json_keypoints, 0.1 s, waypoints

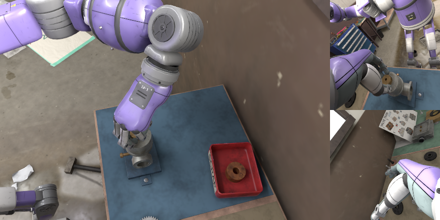R 468 -353 270, 88 37 -29, 26 -90 -36, 96, tips 15 -12 123, 21 106 124, 4 106 125, -13 107 122. L 491 -13 131, 0 0 -100, 80 60 0, 25, tips 14 -26 124, 24 -67 125, 5 -66 126, -10 -42 56. Camera 470 -281 611, 16 52 -84, 96 -28 1
{"right": {"points": [361.9, -398.1, 304.7, 452.6, -301.5, 290.6, 482.5, -405.3, 248.5], "thumb": [14.9, -12.0, 123.1], "index": [21.1, 105.7, 124.2], "middle": [3.9, 106.3, 125.3], "ring": [-12.5, 106.7, 121.6]}, "left": {"points": [491.7, -13.7, 250.7, 509.5, 0.4, 130.8, 473.4, -26.9, 130.7], "thumb": [13.9, -26.3, 124.1], "index": [23.7, -67.3, 125.2], "middle": [5.4, -66.0, 125.8], "ring": [-9.9, -41.9, 55.7]}}

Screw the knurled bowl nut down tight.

{"right": {"points": [361.7, -397.5, 305.1, 452.5, -300.9, 291.0, 482.4, -404.8, 249.0]}, "left": {"points": [490.6, -12.1, 251.0, 498.0, 13.0, 130.9, 483.4, -38.5, 131.1], "thumb": [15.2, -23.0, 124.2], "index": [23.6, -70.1, 125.2], "middle": [6.5, -72.0, 124.8], "ring": [-9.9, -40.9, 60.7]}}
